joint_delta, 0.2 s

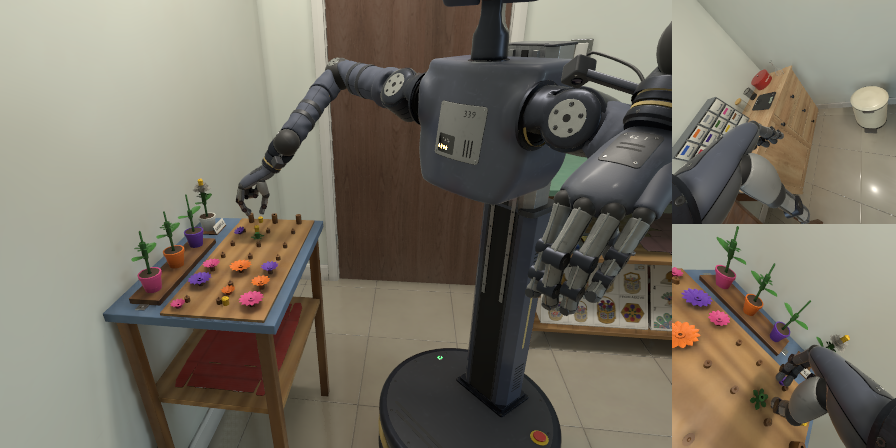R joints 36 98 -66 121 35 -48 85, 412 -491 101, 3 -2 -100, 86 -51 4, 23, tips 15 28 124, 24 66 125, 7 66 125, -10 40 66, -21 39 59. L joints 18 74 23 117 78 -100 21, 423 440 360, 0 0 -100, -100 0 0, 96, tips 15 12 123, 21 -106 124, 4 -106 125, -13 -107 122, -28 -104 102. Torso joints 673. Base. Camera 803 623 588, -46 -78 -43, -85 53 -5

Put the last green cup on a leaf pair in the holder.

R490486486489469507522500t500500500i500500500m500500499l500500500 L499498503500499499499500 B500500500
